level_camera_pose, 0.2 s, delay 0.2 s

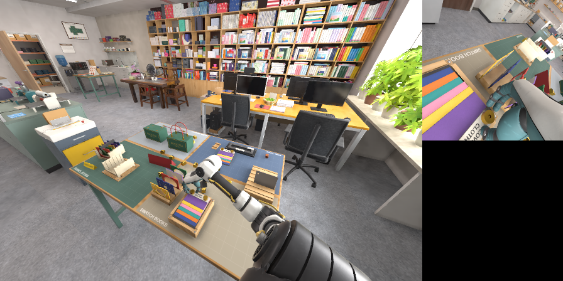R -100 635 493, 0 100 0, -98 0 18, 33, tips 15 23 125, 24 71 126, 6 71 125, -10 40 66, -22 39 60. Base. Head -46 32. Camera 712, 0 54 84, 100 0 0
R475659373500600500402500518033t500500500i500500500m500500500r500500500l500500500 B500500500 E500500

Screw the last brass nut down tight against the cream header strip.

R475659373500600500402500518020t500507500i500492500m500494500l500500499 E501500
